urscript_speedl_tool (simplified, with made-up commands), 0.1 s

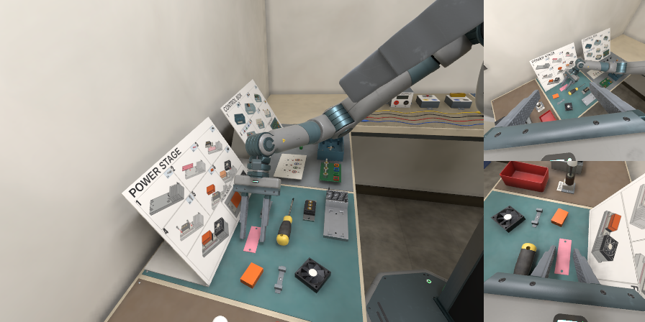R -24 539 487, -17 79 -59, -96 0 28, 46. L 145 53 259, -44 67 60, 74 -11 66, 128. Camera 556, -5 51 86, 99 10 0

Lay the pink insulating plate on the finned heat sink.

right: speedl(in_tool([0.000, 0.000, 0.000, 0.00, 0.00, 0.00]), a=5)
right: rq_move(199)
left: speedl(in_tool([0.000, 0.000, 0.000, 0.00, 0.00, 0.00]), a=5)
left: rq_move(0)
